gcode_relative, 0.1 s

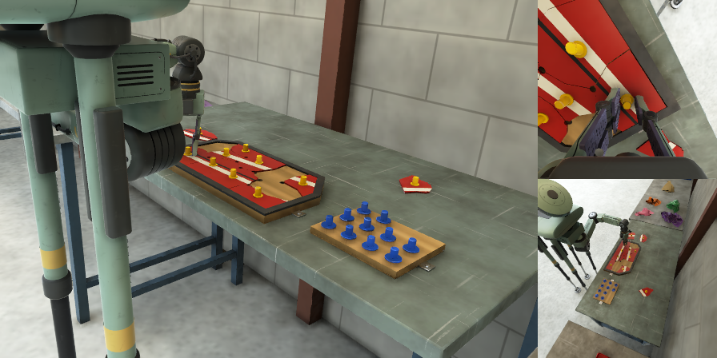R 514 313 44, 0 0 -100, -81 58 0, 23. Base. Camera -132 -711 446, 63 68 -37, 75 -66 6

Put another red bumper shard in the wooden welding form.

G91 G1 X-0.4 Y0.9 Z6.9
